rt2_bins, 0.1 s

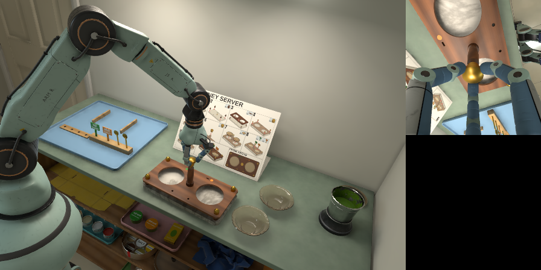R 400 -308 168, 0 0 -100, -59 81 0, 26, tips 0 -21 146, 17 10 146, -19 10 146. Base. Camera -315 -695 831, 74 36 -56, 48 -87 7

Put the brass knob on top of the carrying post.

0 128 129 126 128 128 128 235 128 128 128 128 128 128 128 128 128 128 128 128
